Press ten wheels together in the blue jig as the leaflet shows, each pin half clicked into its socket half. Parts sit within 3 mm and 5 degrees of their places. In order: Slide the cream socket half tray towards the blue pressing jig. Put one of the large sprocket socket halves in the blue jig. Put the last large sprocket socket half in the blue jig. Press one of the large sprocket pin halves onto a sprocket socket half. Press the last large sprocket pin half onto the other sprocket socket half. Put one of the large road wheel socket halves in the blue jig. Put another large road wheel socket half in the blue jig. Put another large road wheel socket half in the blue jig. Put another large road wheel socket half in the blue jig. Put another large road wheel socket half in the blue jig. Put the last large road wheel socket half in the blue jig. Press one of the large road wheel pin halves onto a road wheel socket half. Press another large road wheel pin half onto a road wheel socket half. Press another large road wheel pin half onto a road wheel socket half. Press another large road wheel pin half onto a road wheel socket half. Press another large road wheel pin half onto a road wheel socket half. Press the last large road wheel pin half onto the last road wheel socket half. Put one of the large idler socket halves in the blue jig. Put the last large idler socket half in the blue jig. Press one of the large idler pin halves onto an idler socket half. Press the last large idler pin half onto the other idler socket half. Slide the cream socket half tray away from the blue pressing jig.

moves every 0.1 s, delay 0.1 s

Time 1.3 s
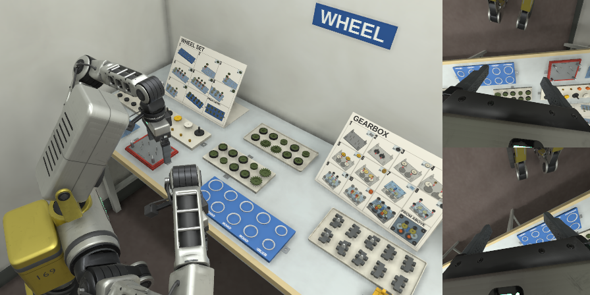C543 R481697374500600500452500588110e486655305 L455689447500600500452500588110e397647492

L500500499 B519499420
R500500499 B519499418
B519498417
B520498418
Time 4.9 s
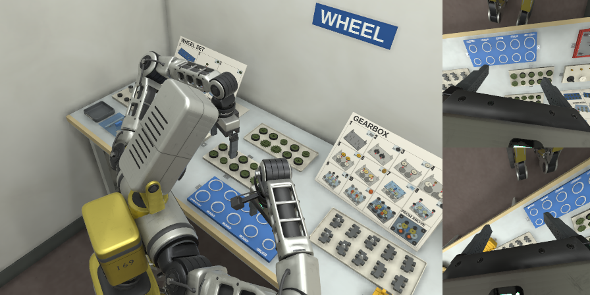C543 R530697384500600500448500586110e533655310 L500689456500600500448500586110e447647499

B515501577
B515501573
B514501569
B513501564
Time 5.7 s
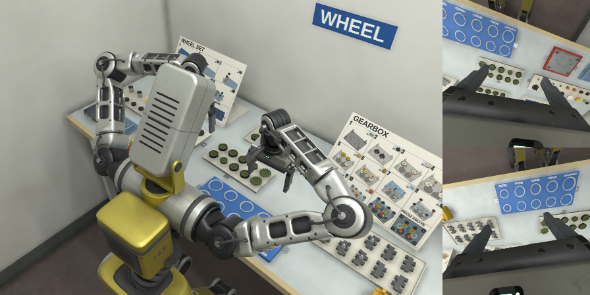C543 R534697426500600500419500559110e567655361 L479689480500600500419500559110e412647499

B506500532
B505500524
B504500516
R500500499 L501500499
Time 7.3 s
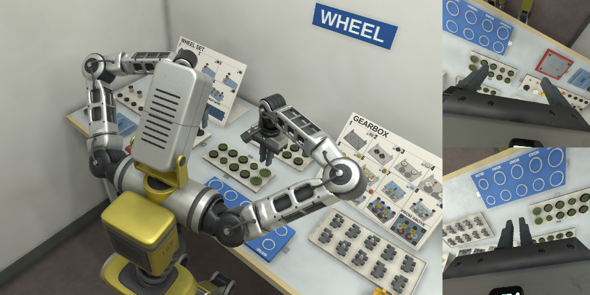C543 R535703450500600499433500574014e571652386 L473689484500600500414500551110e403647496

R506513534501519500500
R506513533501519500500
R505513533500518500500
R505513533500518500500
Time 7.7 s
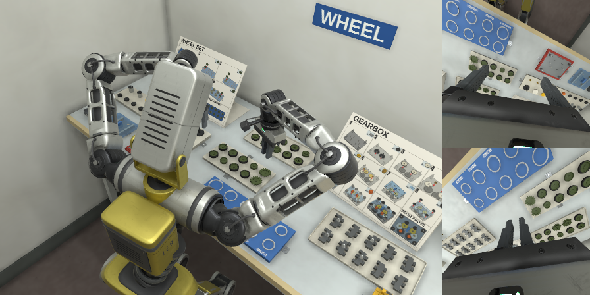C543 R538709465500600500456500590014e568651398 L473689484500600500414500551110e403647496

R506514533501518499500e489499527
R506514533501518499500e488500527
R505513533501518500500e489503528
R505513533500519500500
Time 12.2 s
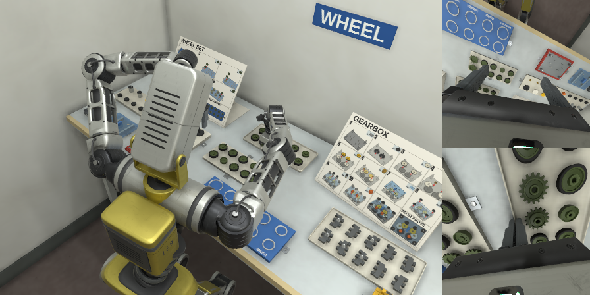C543 R551762519500600500567500574003e545692448 L473689484500600500414500551110e403647496

R500499500
R500497500
R500493500
R500489500
R501484501
R501480501
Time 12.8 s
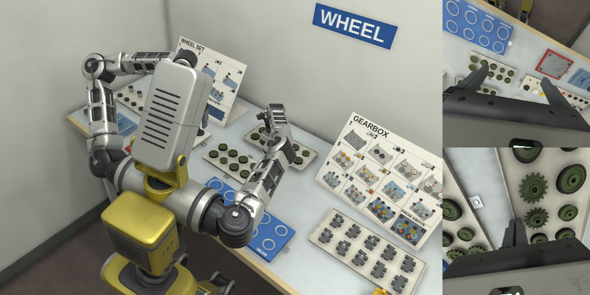C543 R551759518500600500567500575003e545690448 L473689484500600500414500551110e403647496

R499476500
R498472498
R494472493
R490475488
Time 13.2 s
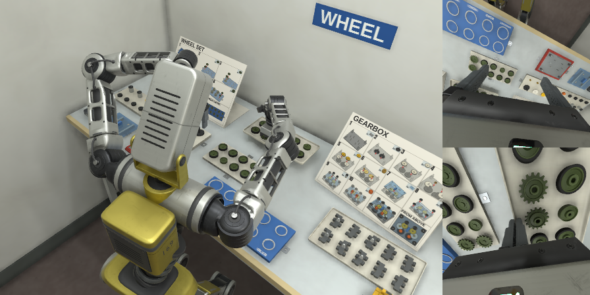C543 R551749518500600500567500574003e546685447 L473689484500600500414500551110e403647496

R485482483501504500500e514473485
R482490478501511499500e513473483
R481496474500516499500e511476484
R482498473500518499500
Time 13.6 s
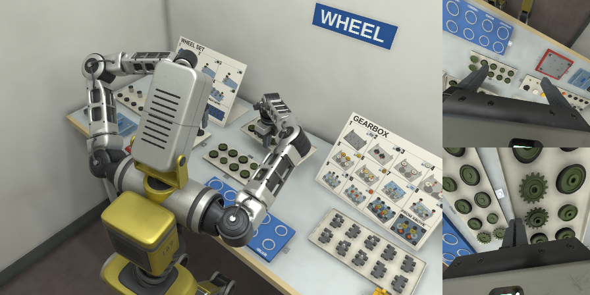C543 R544743510501600500574499567003e552673440 L473689484500600500414500551110e403647496

R487499472501518499500
R493499470501519499500
R500499470500519499500
R508499470500519499500e517493478
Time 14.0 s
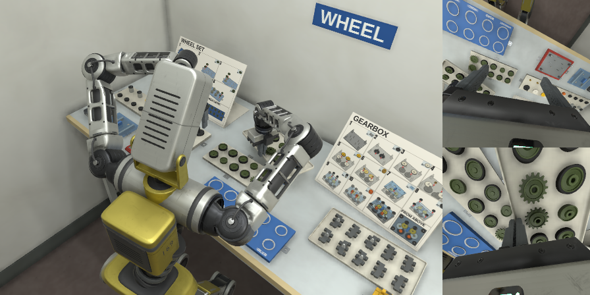C543 R539742497502600501590498543003e556665432 L473689484500600500414500551110e403647496

R514499472500519499500e521500475
R519499474500519499500e521504476
R521500476500518499500e518502476
R521501477500518498500e517504476
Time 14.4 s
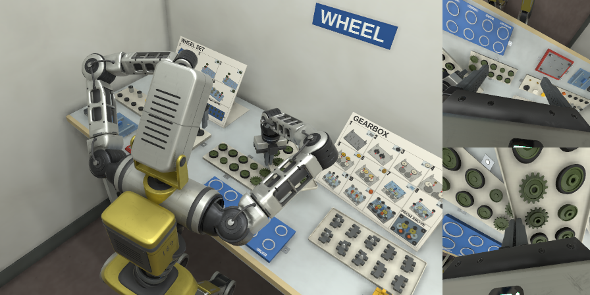C543 R546743485503600500599497516003e565664422 L473689484500600500414500551110e403647496

R519504479500517498500e515507479
R516510482500516499500e513509484
R511514488500512499500e511513490
R507516493500507499500e508514496
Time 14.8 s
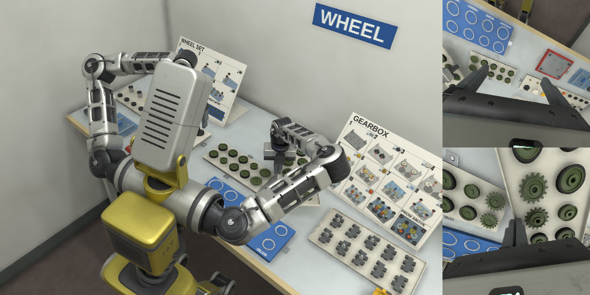C543 R553746477504600499600496491003e571667413 L473689484500600500414500551110e403647496

R503515497
R501512499
R500509499
R500506500500500498500
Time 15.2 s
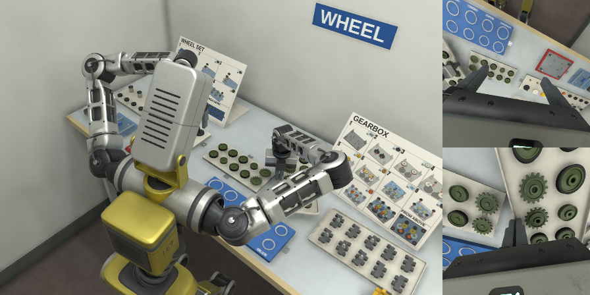C543 R554752476504600499599496487003e574672412 L473689484500600500414500551110e403647496

R500503500
hold
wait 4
R500502500
R499507501
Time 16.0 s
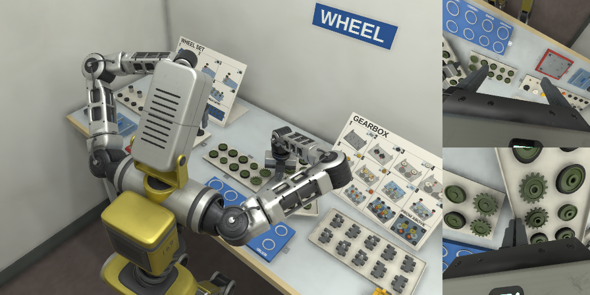C543 R554754476505600500599495487003e574672412 L473689484500600500414500551110e403647496

R499511501
R500512501
R500512500500500500500
R500510500500500501500
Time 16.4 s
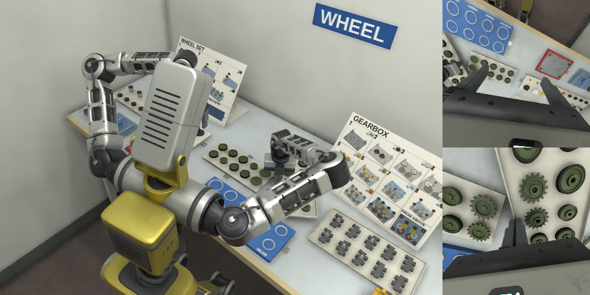C543 R554758476505600499599495487003e574674414 L473689484500600500414500551110e403647496

R500507500500500502500
R500505500500500503500
hold
hold
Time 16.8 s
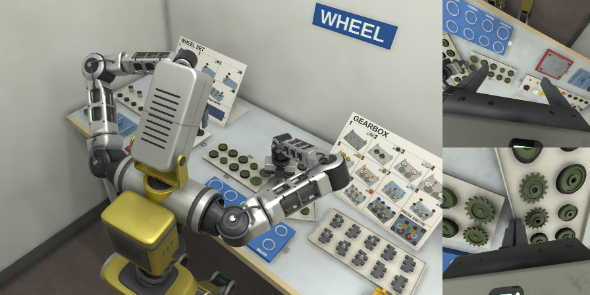C543 R554762476501600500599499487003e575677414 L473689484500600500414500551110e403647496

hold
R499502500500500501510 L500500500500500500460
L500500500500500500460
L500500500500500500463
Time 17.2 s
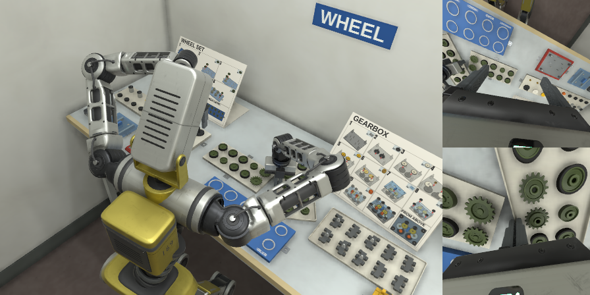C543 R554762476500600500599500487011e575677414 L473689484500600500414500551095e403647496

hold
hold
hold
R500497499 L499504503500498500500
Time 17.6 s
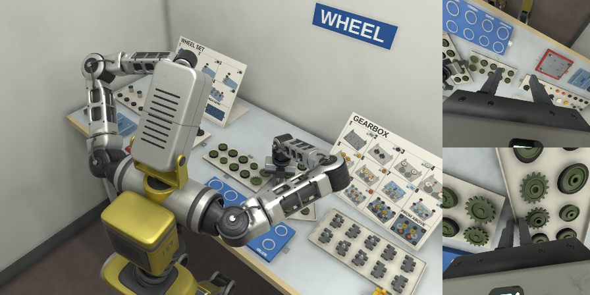C543 R554762476500600500599500487013e575677414 L473689484500600500414500551058e403647496

R500490499 L497511508500495500500
R500477500500498500500 L494522515500491500500
R501464501500495500500 L491534523500487500500
R507461499500492500500 L488542528500484500500
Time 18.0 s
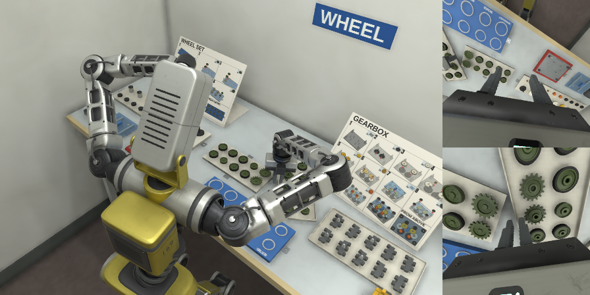C543 R554755476500600500599500489013e575675412 L471696488500600500409500542058e401649498

R518466498500491500500e501487486 L487544530500482500500e483520508
R523483497500491500500 L488545529500482500500e485519507
R522504497500492500500 L488545529500482500500e487520507
R516518498499494500500 L487545530500482500500e488520507
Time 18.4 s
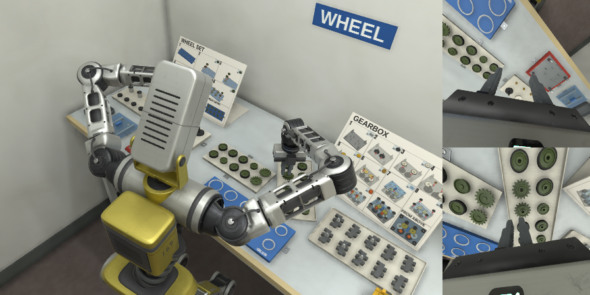C543 R561744475500600500600500502013e575670407 L466715501500600499402500517058e394658502

R507521499499497500500 L487544530501482500500
R501517500500498500500 L489538526501484500500
R500512500 L492529519500488500500
R500507500 L496517512500493500500
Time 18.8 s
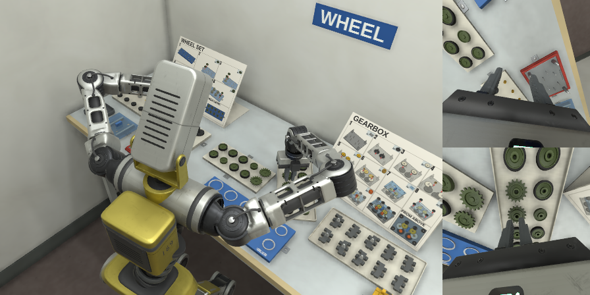C543 R564752475500600500600500507013e577674407 L461733513500600500400500493058e390667505

R500503500 L498507505
hold
hold
hold
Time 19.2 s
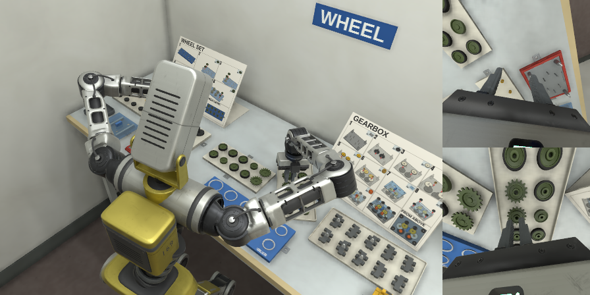C543 R564753475500600500600500507013e577675407 L460736515500600500401500488058e389669505

hold
R500500500500500500531
hold
hold
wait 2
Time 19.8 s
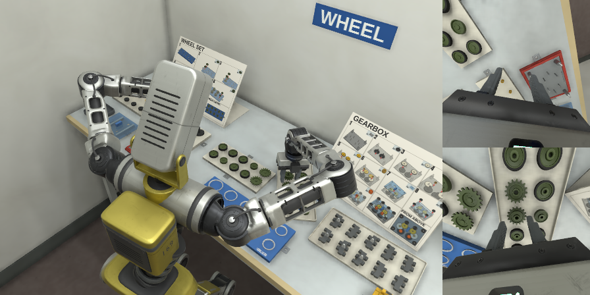C543 R564753475500600500600500507044e577675407 L460736515500600500401500489058e389669505

R500504500
R501509500
R501514500
R501515500
R500512500
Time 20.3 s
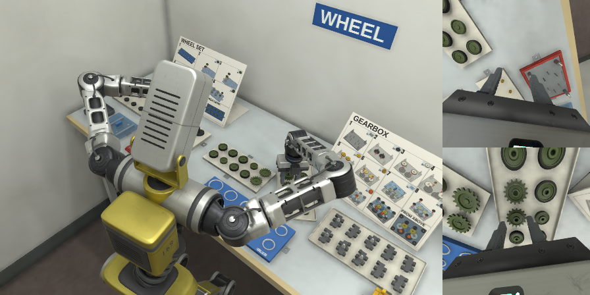C543 R564757475500600500600500507044e577677408 L460736515500600500401500489058e389669505

R500508500
R500504500
R500502500
hold
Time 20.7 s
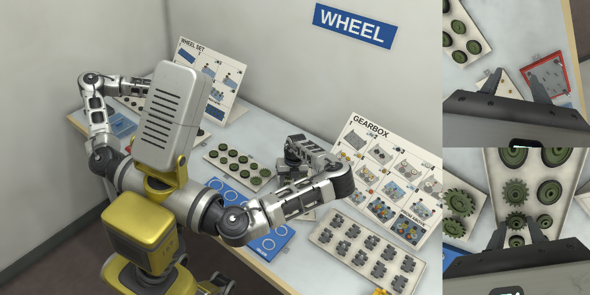C543 R564760475500600500600500507044e577679409 L460736515500600500401500489058e389669505

hold
R500500500500500500460
R500500500500500500460
R500500500500500500460
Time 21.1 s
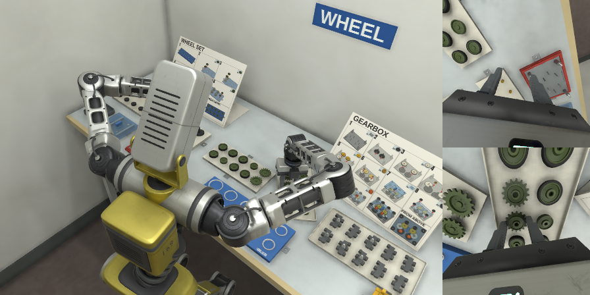C543 R564761475500600500600500507031e577679409 L460736515500600500401500489058e389669505

hold
R500498500
R500491500
R499481500
R494468500500502500500
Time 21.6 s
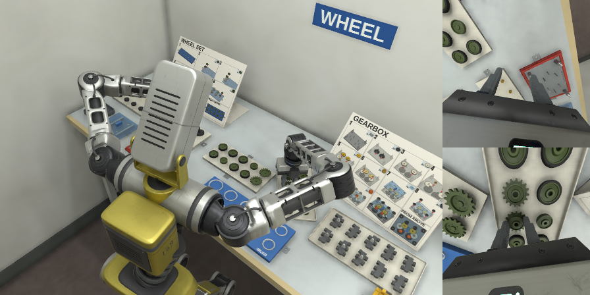C543 R564759475500600500600500507031e577678409 L460736515500600500401500489058e389669505

R486460500500503500500
R471466499500503500500e493479501
R456480499500503500500
R448491499500503500500
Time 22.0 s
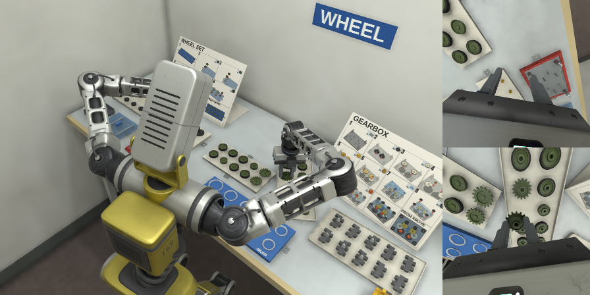C543 R558745474500600500600500504031e576671407 L460736515500600500401500489058e389669505

R446497500500503500500
R446500499500503500500
R446500499500503500500e481489525
R446500499500503501500e478488526
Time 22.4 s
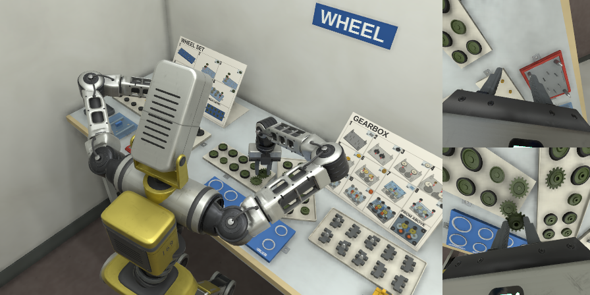C543 R535743474501600500600499499031e570666415 L460736515500600500401500489058e389669505

R446500499500503501500
R447500499500503501500
R450501500500503500500
R456503500500503500500
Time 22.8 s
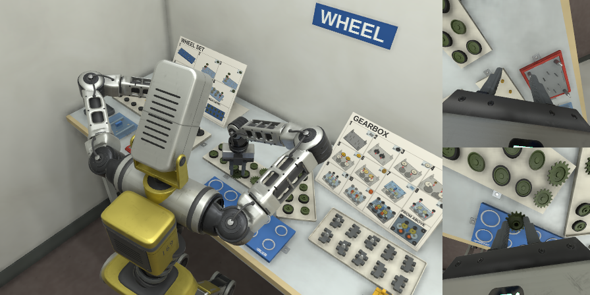C543 R512743474501600500600499495031e560661427 L460736515500600500401500489058e389669505

R464506499500503501500
R475511499
R486515500
R494514500
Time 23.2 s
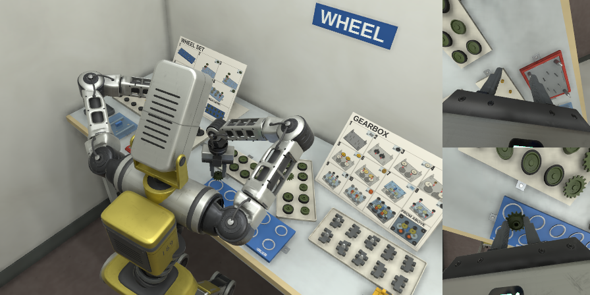C543 R496745473500600500600500491031e550661435 L460736515500600500401500489058e389669505

R499510500500500500500
R500505500
hold
hold
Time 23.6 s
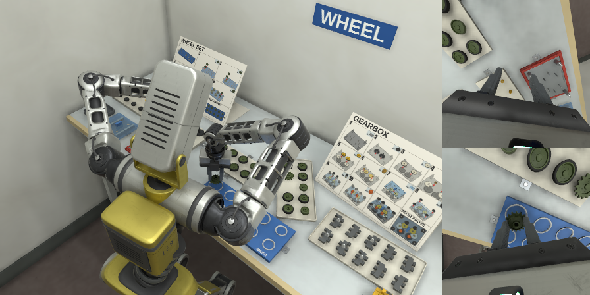C543 R494750473500600500600500491031e549663438 L460736515500600500401500489058e389669505

R501506500
R501512500
R500515500
R500515500
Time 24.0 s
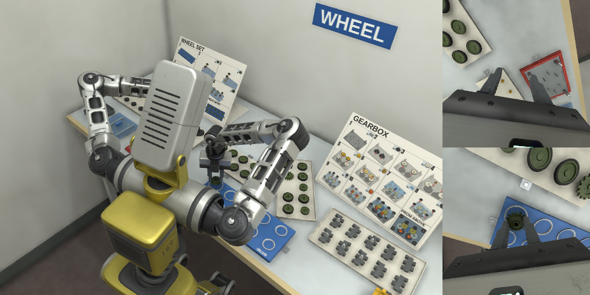C543 R495752473500600500600500491031e549665439 L460736515500600500401500489058e389669505

R500513500
R500510500
R500506500
R500502500
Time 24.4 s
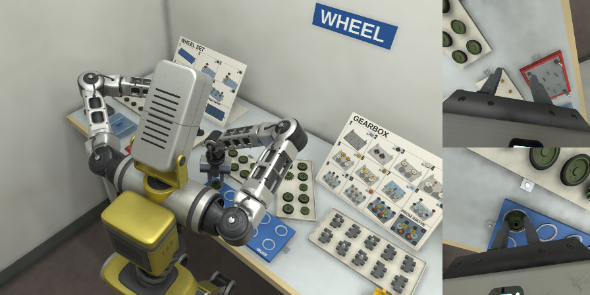C543 R495758473500600500600500491031e548667440 L460736515500600500401500489058e389669505

hold
hold
R500501500500500500513
hold
hold
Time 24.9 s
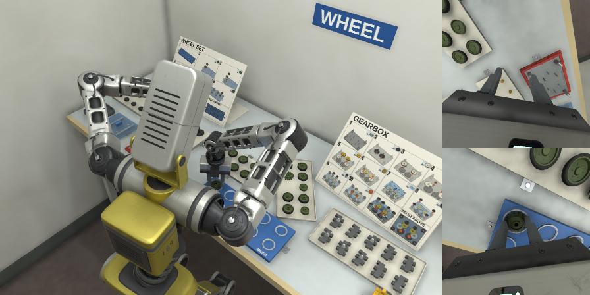C543 R495758473500600500600500491044e548668440 L460736515500600500401500489058e389669505

hold
R500495500
R500486500
R506474502e504485489
R515465503500498500500
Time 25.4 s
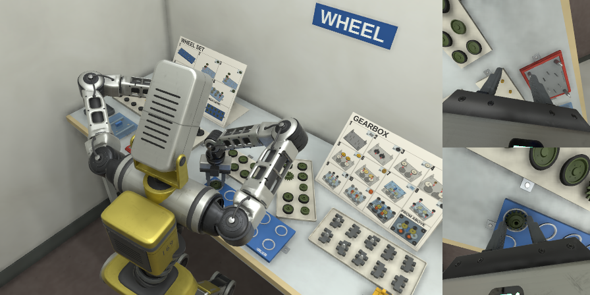C543 R495756473500600500600500491044e548666440 L460736515500600500401500489058e389669505

R529467506500497500500
R543479509500497500500
R552491511500497500500
R554498511499497500500
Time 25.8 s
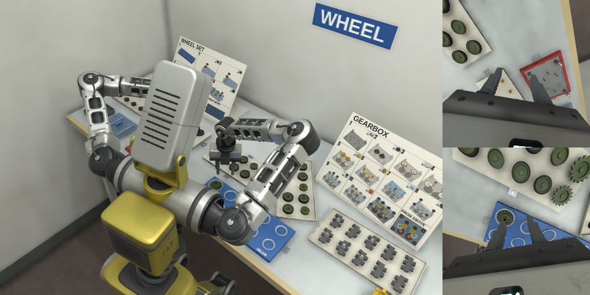C543 R506743476500600501600500494044e556662430 L460736515500600500401500489058e389669505

R554500511499497499500
R554500511500497499500
R554500511500497500500
R555500511500497500500
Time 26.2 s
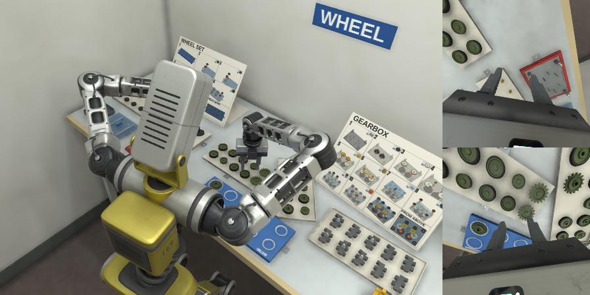C543 R530742481500600500600500499044e566666422 L460736515500600500401500489058e389669505

R554501512500497500500e509508491
R552502511500497499500
R546505510501497499500
R540511508501497500500
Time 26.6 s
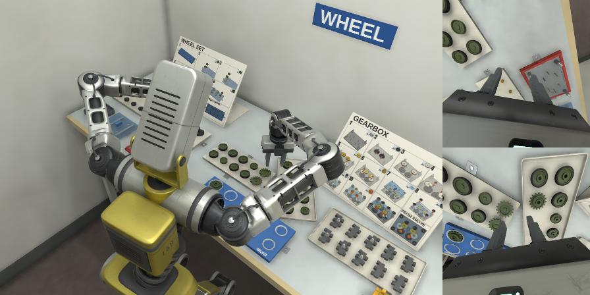C543 R553743486500600500600500503044e570670418 L460736515500600500401500489058e389669505

R529515506500498500500
R516519504500498499500
R506519502
R502514501
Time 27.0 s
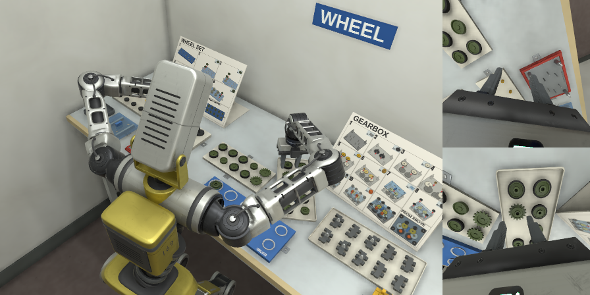C543 R566749488500600500600500507044e572676419 L460736515500600500401500489058e389669505

R500508500
hold
hold
hold
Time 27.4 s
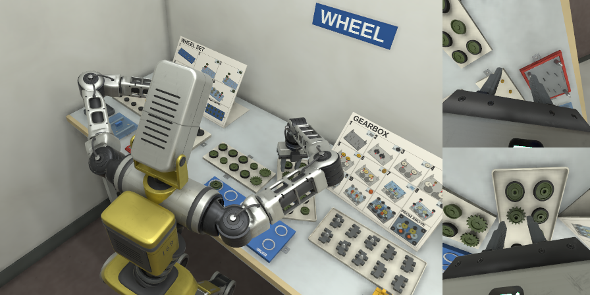C543 R566753488500600500600500507044e572678419 L460736515500600500401500489058e389669505

R500505500
R499510500
R499514500
R500514500
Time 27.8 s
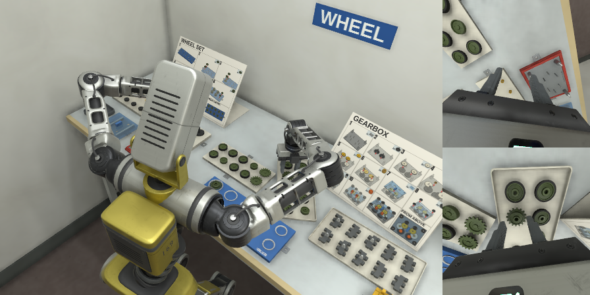C543 R566756488500600500600500507044e572679419 L460736515500600500401500489058e389669505

R500512500
R500509500
R500505500
hold
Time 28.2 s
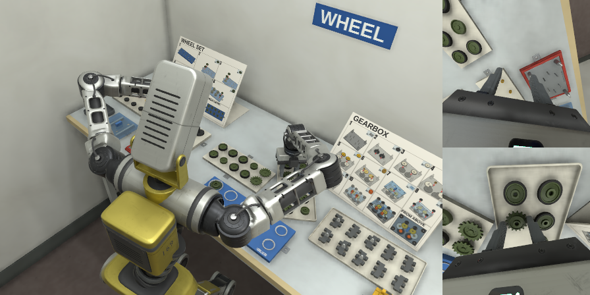C543 R566761488500600500600500507044e572682420 L460736515500600500401500489058e389669505

hold
hold
R500500500500500500460
R500500500500500500460
R500500500500500500469
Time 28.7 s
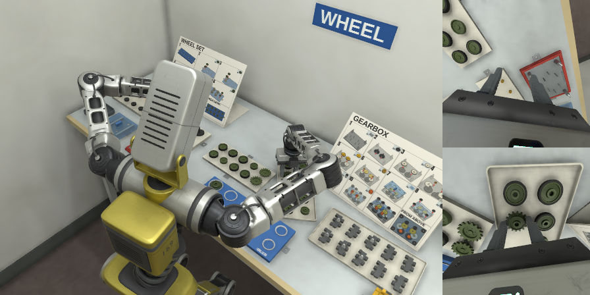C543 R566761488500600500600500507031e572682420 L460736515500600500401500489058e389669505

hold
R500495500
R500487500
R498475499
R494463498500501500500
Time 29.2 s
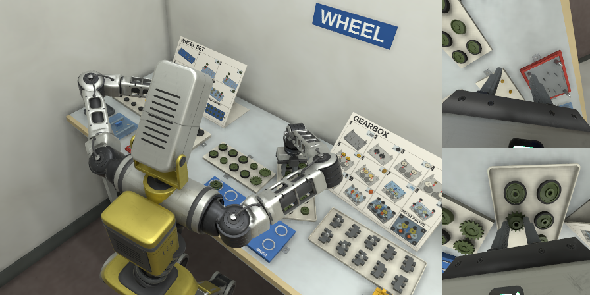C543 R566758488500600500600500507031e572681420 L460736515500600500401500489058e389669505

R482462494500502501500e498478493
R466472489499502501500e496478494
R456485485499502500500e496482496
R452494484500502500500e496486498
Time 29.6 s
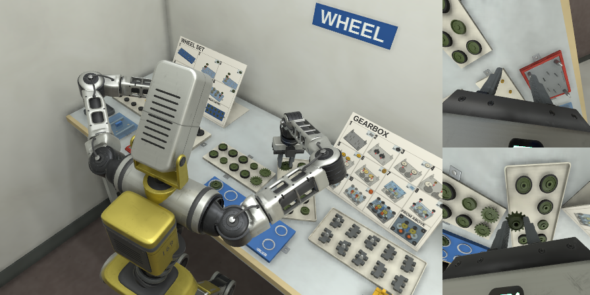C543 R558744486500600500600500505031e572672417 L460736515500600500401500489058e389669505

R451498484500502500500
R451500483
R450500483500502501500
R451500483500502501500
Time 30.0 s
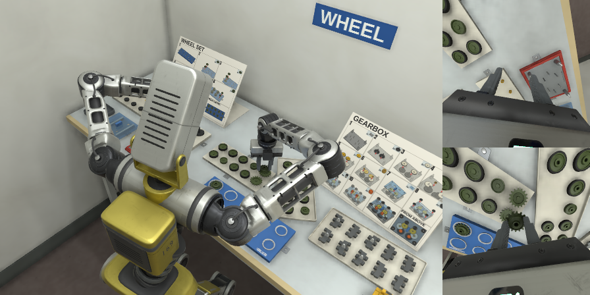C543 R537742479501600500600499502031e569667417 L460736515500600500401500489058e389669505

R451500484500502501500
R451500484499502500500
R451500483499502500500e478487518
R450500483
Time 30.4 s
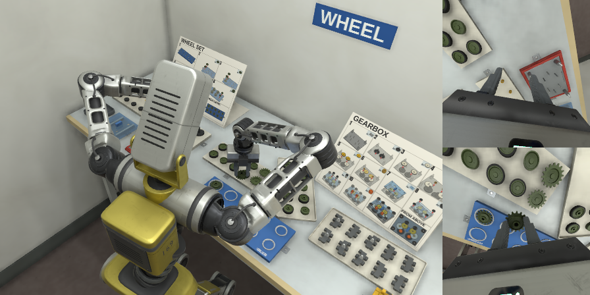C543 R516743471500600500600500499031e563663423 L460736515500600500401500489058e389669505

R452500484500502501500
R454501485
R458503486500501500500
R464505488500501500500
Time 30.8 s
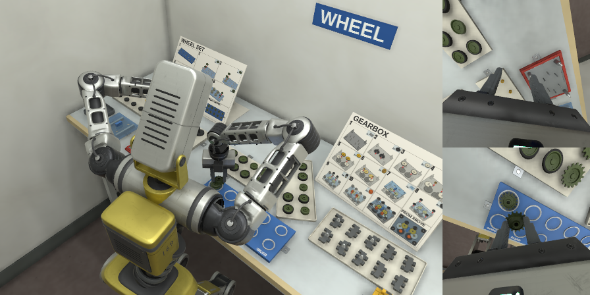C543 R495743464500600500600500497031e552658432 L460736515500600500401500489058e389669505

R473508491
R484513494500501501500
R492514497
R497512499
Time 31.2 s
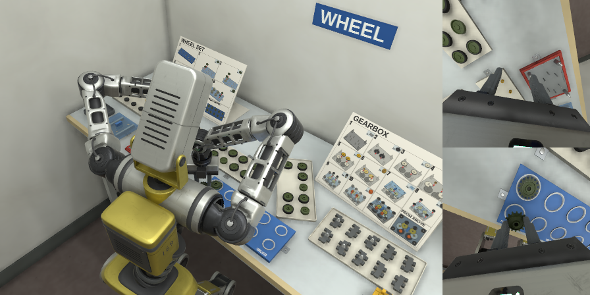C543 R483746460500600500600500495031e543658438 L460736515500600500401500489058e389669505

R499507500
hold
hold
R501500500
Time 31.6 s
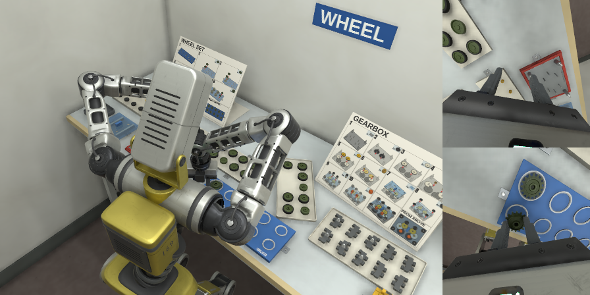C543 R482750460500600500600500495031e542659440 L460736515500600500401500489058e389669505

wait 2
R501506500
R501512500
R500516500
R500516500
